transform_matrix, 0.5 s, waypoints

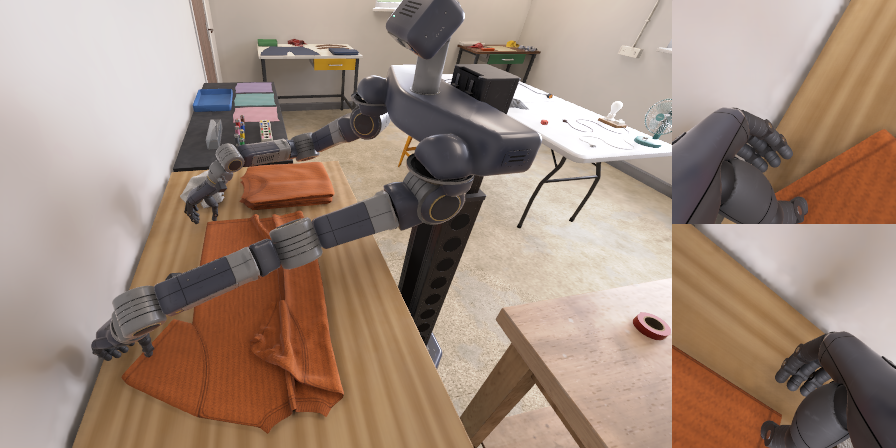R 629 -220 840, 0 0 -100, 100 0 0, 40, tips 15 20 124, 21 74 126, 4 74 126, -12 75 122, -28 77 109. L 731 237 839, 0 0 -100, -84 54 0, 40, tips 15 -19 125, 21 -74 125, 4 -74 125, -12 -75 122, -28 -77 109. Base. Camera 411 699 1507, -20 -76 -62, -97 22 4
right matrix: 0.001 1.000 0.001 0.629 1.000 -0.001 -0.002 -0.220 -0.002 0.001 -1.000 0.840; gripper: 0.040; thumb: 0.015 0.020 0.124; index: 0.021 0.074 0.126; middle: 0.004 0.074 0.126; ring: -0.012 0.075 0.122; little: -0.028 0.077 0.109
left matrix: -0.536 -0.844 -0.004 0.731 -0.844 0.536 0.002 0.237 0.000 0.005 -1.000 0.839; gripper: 0.040; thumb: 0.015 -0.019 0.125; index: 0.021 -0.074 0.125; middle: 0.004 -0.074 0.125; ring: -0.012 -0.075 0.122; little: -0.028 -0.077 0.109
base: 0.000 0.000 0.000

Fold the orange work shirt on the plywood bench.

right matrix: 0.001 1.000 0.001 0.633 1.000 -0.001 -0.002 -0.222 -0.002 0.001 -1.000 0.821; thumb: 0.015 0.019 0.124; middle: 0.004 0.075 0.126; little: -0.027 0.077 0.109
left matrix: -0.536 -0.844 -0.003 0.736 -0.844 0.536 0.002 0.233 0.000 0.004 -1.000 0.821; thumb: 0.015 -0.019 0.124
